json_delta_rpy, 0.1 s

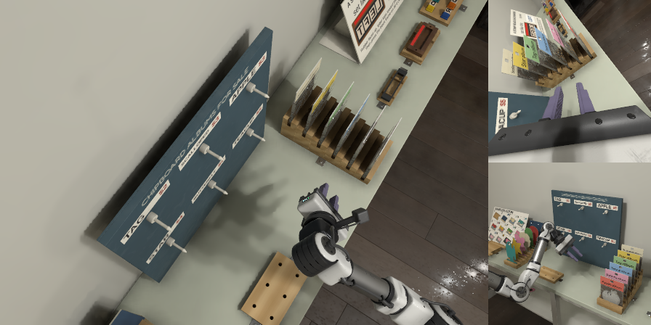R 810 -207 197, 29 -71 -64, -90 3 -44, 26. Base. Camera 736 147 1162, 26 -27 -93, -73 -68 0

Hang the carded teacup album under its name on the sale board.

{"arm": {"position": {"x": -14.5, "y": -16.6, "z": 0.9}, "rotation": {"roll": -2.3, "pitch": 4.9, "yaw": 1.9}}}
